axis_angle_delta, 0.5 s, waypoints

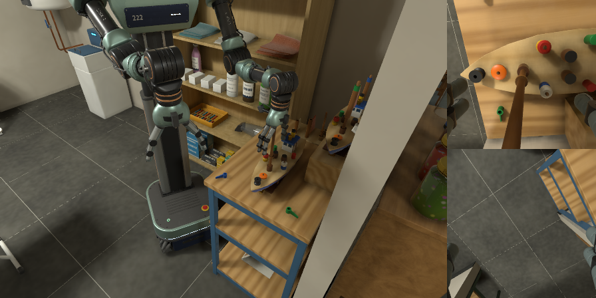R 615 -89 350, 0 0 -100, 0 100 0, 126, tips 0 -75 146, 12 74 147, -12 74 147. L 537 282 209, 1 -4 -100, -35 94 -4, 110, tips 0 64 146, 12 -63 147, -12 -63 147. Base. Camera 1173 -185 785, -73 30 -62, 39 92 0

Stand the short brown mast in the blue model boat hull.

right position: -0.1 0.1 0.1; index: 0.0 0.0 0.0; middle: 0.0 0.0 0.0
left position: -0.8 1.6 9.4; rotation: -0.85 -0.48 0.21 10.2; gripper: 7.6; thumb: 0.0 -1.4 -0.1; index: 0.0 2.3 0.0; middle: 0.0 2.3 0.0
base: 0.0 0.0 0.0
